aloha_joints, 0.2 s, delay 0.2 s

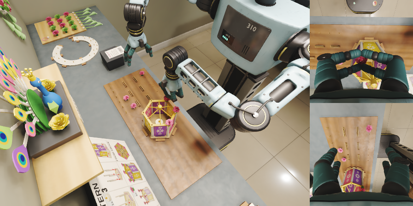R joints 106 70 -106 117 -86 87 46, 423 -287 210, 0 0 -100, -100 1 0, 108, tips 19 -62 131, 19 62 131, -19 63 132, -19 -63 132. L joints 69 11 -76 97 -111 102 171, 403 -34 160, 0 0 -100, 0 100 0, 0, tips 19 7 108, 19 -7 108, -19 -7 108, -19 7 108. Torso joints 733. Base. Camera 709 322 789, -30 -47 -83, -85 53 0
[1.196, 0.186, -1.319, 1.690, -1.929, 1.777, 2.992, 0.00, 0.019, 0.007, 0.108, 0.019, -0.007, 0.108, -0.019, -0.007, 0.108, -0.019, 0.007, 0.108, 1.850, 1.217, -1.850, 2.035, -1.498, 1.510, 0.809, 0.97, 0.019, -0.062, 0.131, 0.019, 0.062, 0.131, -0.019, 0.063, 0.132, -0.019, -0.063, 0.132, 0.733, 0.000, 0.000, 0.000]

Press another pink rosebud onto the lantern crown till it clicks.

[1.200, 0.331, -1.272, 1.814, -1.884, 1.809, 2.964, 0.32, 0.019, 0.027, 0.110, 0.019, -0.027, 0.111, -0.019, -0.026, 0.110, -0.019, 0.026, 0.110, 1.819, 1.249, -1.870, 2.048, -1.536, 1.476, 0.793, 0.65, 0.019, -0.043, 0.128, 0.019, 0.044, 0.130, -0.019, 0.045, 0.130, -0.019, -0.045, 0.130, 0.733, 0.000, 0.000, 0.000]
